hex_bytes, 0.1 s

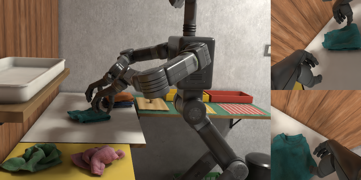R -215 394 1543, -12 99 2, -98 -12 17, 36, tips 15 21 125, 21 72 126, 4 72 125, -12 72 122, -28 75 109. L -135 379 1299, -9 100 2, 96 10 -27, 32, tips 15 -24 124, 21 -71 126, 4 -71 126, -12 -71 121, -27 -73 109. Base. Camera 1283, 1 20 98, 100 -5 0

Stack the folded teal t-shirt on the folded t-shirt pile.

7D87EB7F57D8815769B757F479682480D86081780083A81780080080080080080084C7F37FD8227FF7FCAB4800800800800800800800800800800800800800800800800800800
